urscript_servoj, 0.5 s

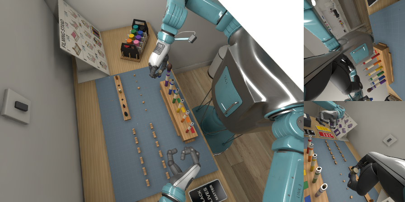R joints 118 41 -82 116 88 -65 40, 490 -57 223, -4 11 -99, 75 66 4, 2, tips 18 34 106, 18 58 108, 6 45 63. L joints 91 61 -74 80 -20 106 11, 453 242 203, 7 -95 -31, 100 7 0, 12, tips 17 -28 107, 18 -66 107, 6 -43 74. Torso joints 193. Base. Camera 560 313 717, -5 -45 -89, -99 11 0
servoj([2.0538, 0.7173, -1.4391, 2.0215, 1.5345, -1.1380, 0.6970]) # right
rq_move(249) # right
set_thumb([0.018, 0.034, 0.106]) # right
set_index([0.018, 0.058, 0.108]) # right
set_middle([0.006, 0.045, 0.063]) # right
servoj([1.5902, 1.0624, -1.2852, 1.4047, -0.3575, 1.8583, 0.1963]) # left
rq_move(224) # left
set_thumb([0.017, -0.028, 0.107]) # left
set_index([0.018, -0.066, 0.107]) # left
set_middle([0.006, -0.043, 0.074]) # left
set_torso([0.193])
set_base([0.000, 0.000, 0.0000])

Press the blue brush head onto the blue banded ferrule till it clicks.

servoj([2.0746, 0.7710, -1.4518, 2.3015, 1.4486, -1.1527, 0.9442]) # right
rq_move(254) # right
set_thumb([0.019, 0.043, 0.101]) # right
set_index([0.020, 0.048, 0.102]) # right
set_middle([0.006, 0.044, 0.063]) # right
servoj([1.5921, 1.0640, -1.2844, 1.4075, -0.3572, 1.8574, 0.1983]) # left
rq_move(225) # left
set_thumb([0.017, -0.028, 0.106]) # left
set_middle([0.006, -0.043, 0.075]) # left
set_base([0.000, 0.000, 0.0002])
